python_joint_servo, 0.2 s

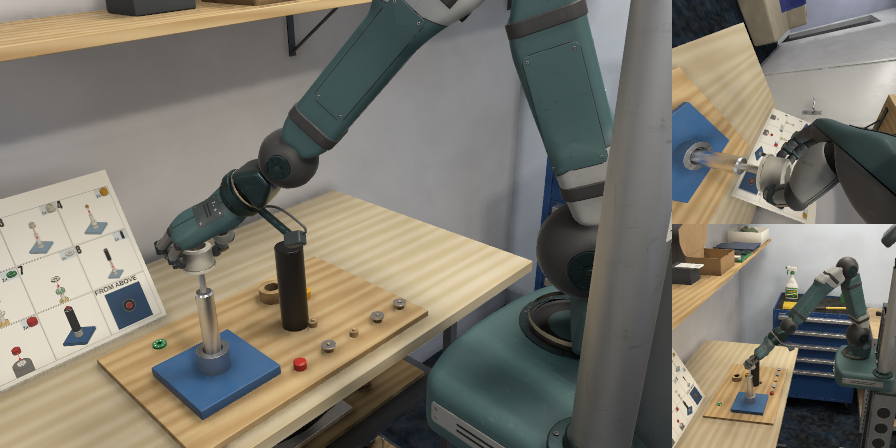R joints -31 10 128 -11 -56, 520 259 238, 63 -20 -75, 30 96 -1, 37, tips 14 20 124, 21 71 125, 4 72 125. Torso joints 655. Base. Camera -250 625 665, 70 -57 -43, -65 -76 -5
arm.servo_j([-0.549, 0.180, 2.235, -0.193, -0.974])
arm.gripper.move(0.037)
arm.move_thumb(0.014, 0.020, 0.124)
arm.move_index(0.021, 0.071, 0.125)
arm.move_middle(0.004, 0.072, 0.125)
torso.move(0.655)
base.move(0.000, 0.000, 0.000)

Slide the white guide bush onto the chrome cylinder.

arm.servo_j([-0.548, 0.254, 2.260, -0.294, -0.975])
arm.gripper.move(0.022)
arm.move_thumb(0.015, 0.040, 0.119)
arm.move_index(0.021, 0.059, 0.122)
arm.move_middle(0.004, 0.065, 0.123)
